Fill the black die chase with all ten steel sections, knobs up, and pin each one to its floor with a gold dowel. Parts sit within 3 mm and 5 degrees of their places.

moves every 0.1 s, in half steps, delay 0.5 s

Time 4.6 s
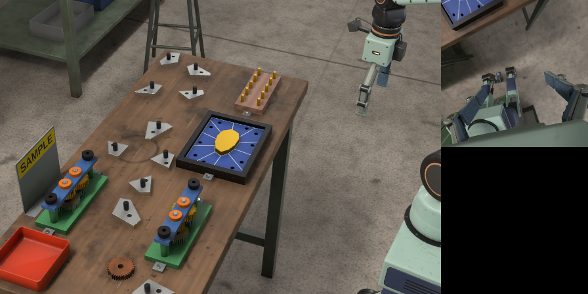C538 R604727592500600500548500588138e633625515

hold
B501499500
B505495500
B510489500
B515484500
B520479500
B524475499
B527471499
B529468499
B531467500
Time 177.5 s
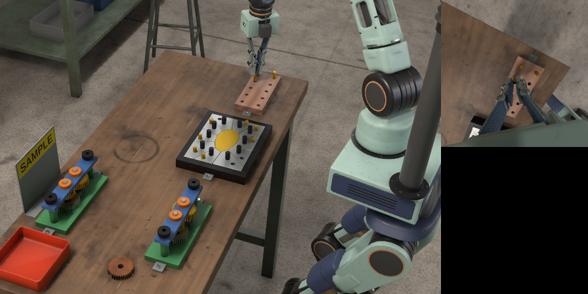C538 R541761686500600501594500535009e586640628

R484498380
R484502375
R485500376
R484500377
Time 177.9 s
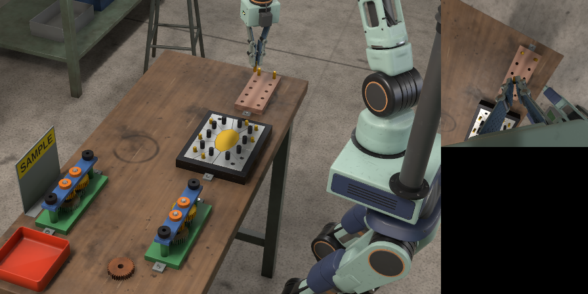C538 R539751673500600501594500535009e590633615

R483500376
R482500379
R485504379
R485512379
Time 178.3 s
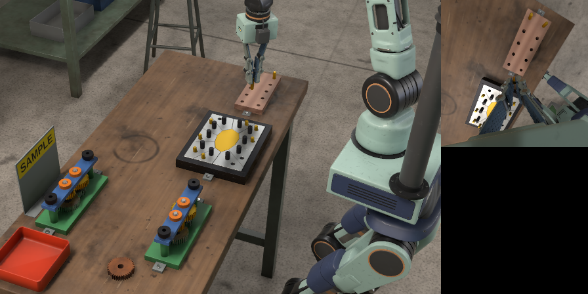C538 R536750646500600502594500535009e594628602

R485522384
R487534404
R490542429
R494534457497500503500
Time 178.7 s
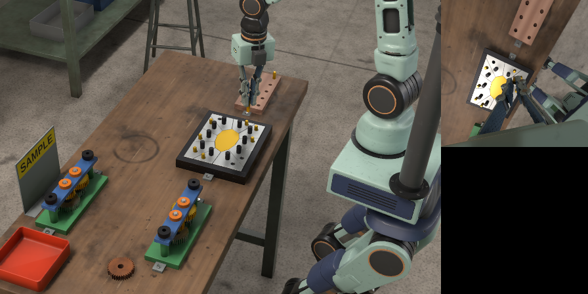C538 R532750619500600502594500535009e598627593

R497520481
R500510494
R499504499
hold
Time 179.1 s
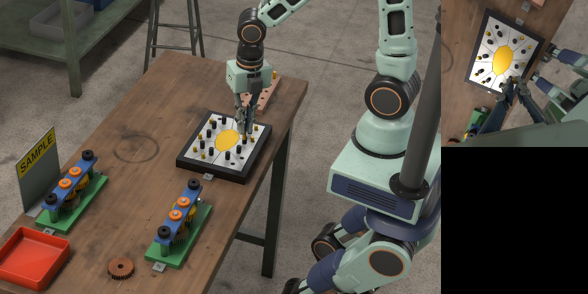C538 R529756596500600502594499535008e593627592

hold
R500504500
R500508500
R500510500
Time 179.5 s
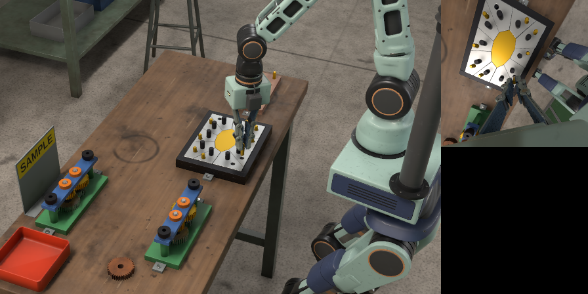C538 R529760592499600501594501535008e591628592

R500512500
R500512500
R500512500
R500512500
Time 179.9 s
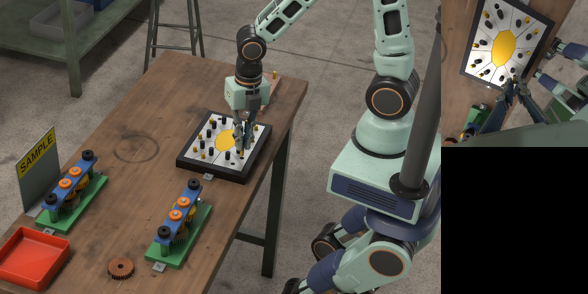C538 R528761591499600501594501535008e590628592

R500514500
R500514500e488506514
R500514500500500497510e488506514
R499512501499500499507
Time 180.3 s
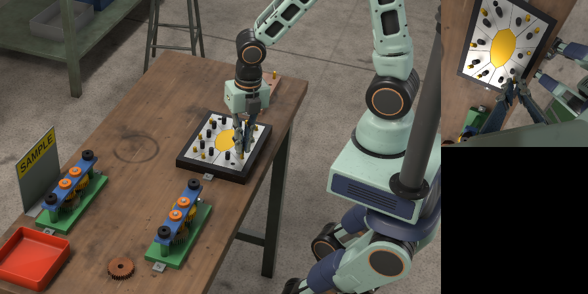C538 R528763592499600501594501535008e588629593

hold
R501498501
hold
R500492500
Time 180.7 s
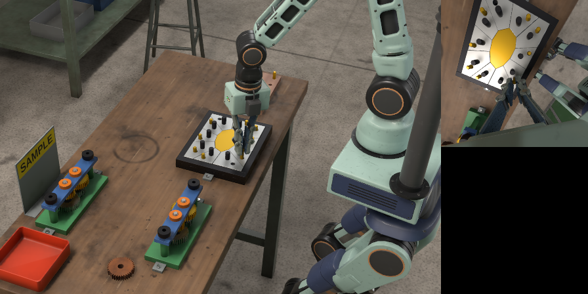C538 R528764592499600501594501535009e587629594

R500484500
R500478500
R499476499
R500480497
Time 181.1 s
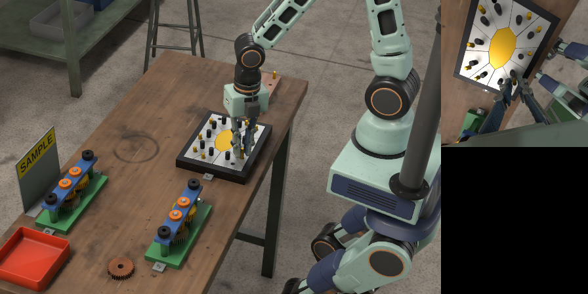C538 R528765592499600500594500535016e587630595

R500488500
R501494501
hold
R500500500
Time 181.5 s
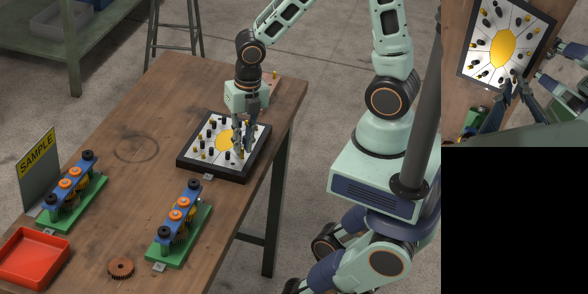C538 R528762592499600500594501535016e590628593

R500502500500500500484
hold
R500500500
hold
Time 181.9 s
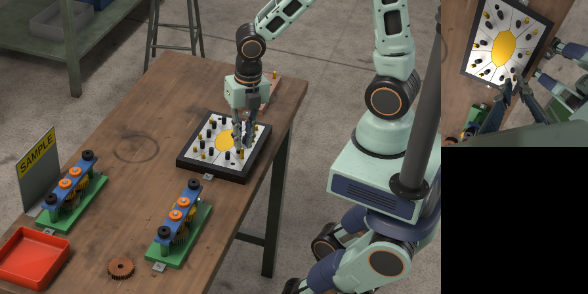C538 R529759592499600500594501535016e592628593

hold
R500508500
R500518500
R500524500
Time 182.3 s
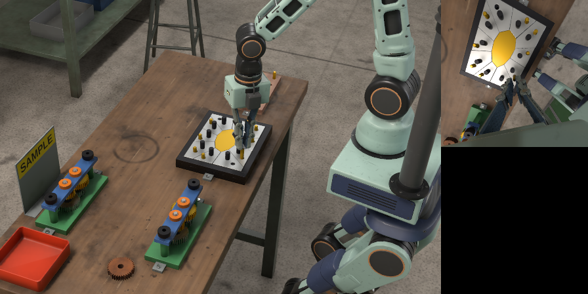C538 R529759592499600500594501535000e592628593

R500522500
R501528499
R503532500
R503532500
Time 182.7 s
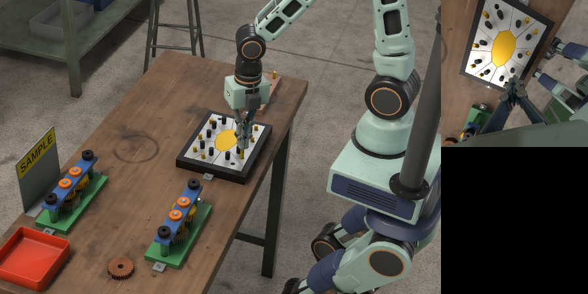C538 R528761592499600500594500535000e590628593

R503532500
hold
hold
R501516501
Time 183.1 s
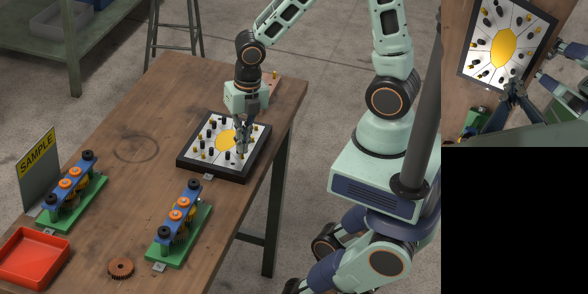C538 R528765592499600500594501535000e587629594

R503508500
R503506500
hold
hold
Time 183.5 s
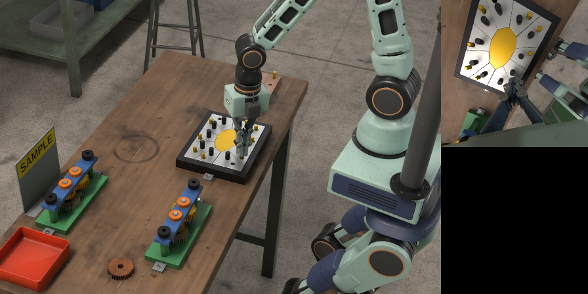C538 R528766592499600500594501535000e586630595

R501498501501500499515
R501486501
R501468501
R503456506
R506462522
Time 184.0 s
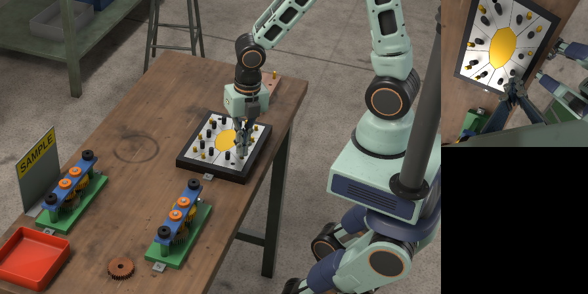C538 R528766592499600500594501535000e586630595

R511476542
R518490570499498499500
R525498593500496500500
R530502608500496500500
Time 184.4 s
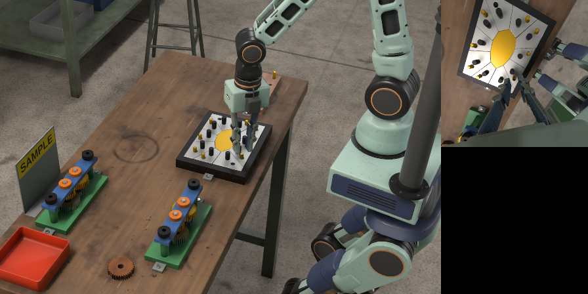C538 R529760592499600501594500535021e592628592

R531500612500496500500
R531500615501496499500
R531500615501496499500
R531500618501496499500
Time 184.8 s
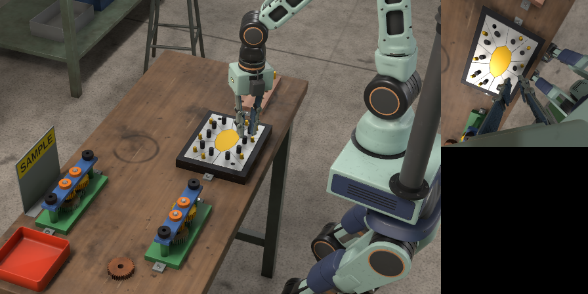C538 R532756607499600501593500537021e596627593

R531500618501496499500
R531500615503496500500
R532500616503496500500
R531502615501496499500
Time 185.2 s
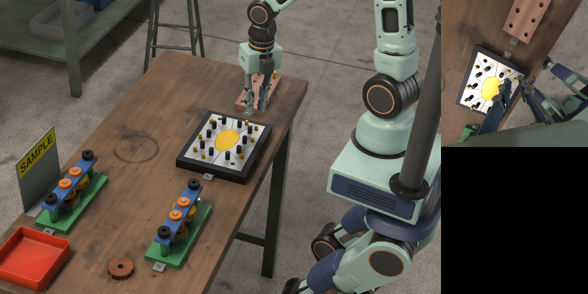C538 R539756631499600500592501539021e596628599

R531502618501496499500e497520562
R529500613
R528500606503496500500
R522502585
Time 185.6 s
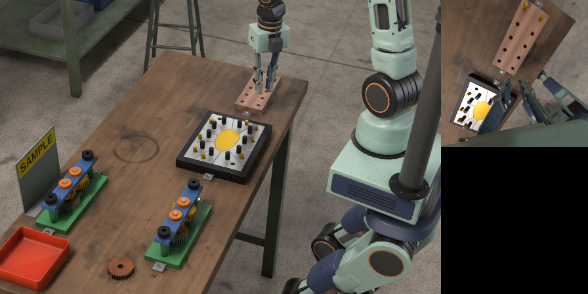C538 R546756657500600500591501542021e594630609

R516504566
R509510537
R505514517
R501510504
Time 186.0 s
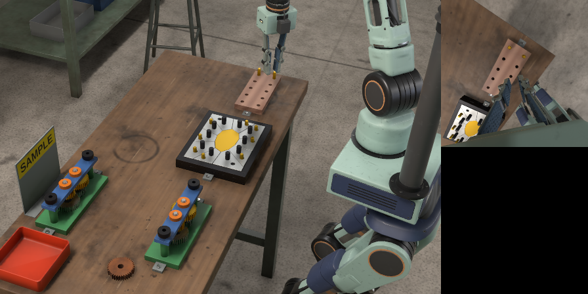C538 R553756682500600500589500545021e593636623

hold
R499500499
hold
R500502500500498500500
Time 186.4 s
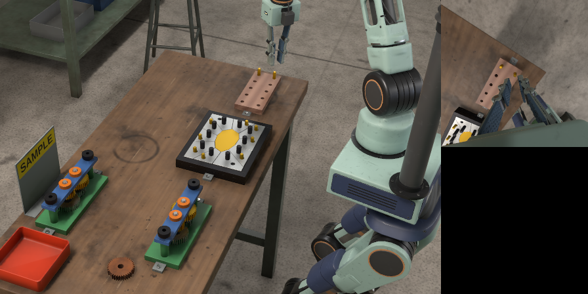C538 R556758692500600500589500545021e593639629

R500508500
R500516500
R500526500
R500532500
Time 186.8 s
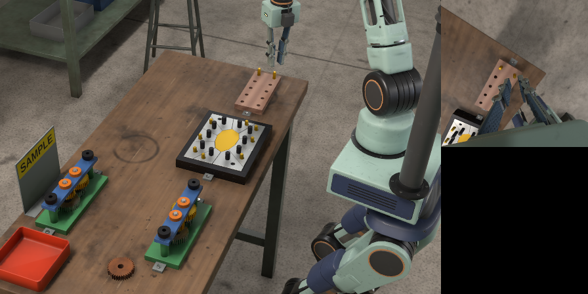C538 R556759692500600501589500545021e593639629

R500532500
R500526500
R500518500
R500510500
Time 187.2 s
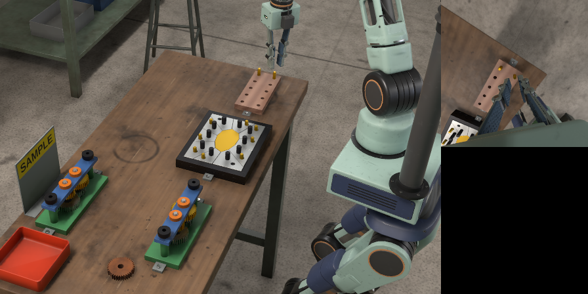C538 R556762692500600500589500546021e592640631

hold
hold
R500500500500500500479
hold
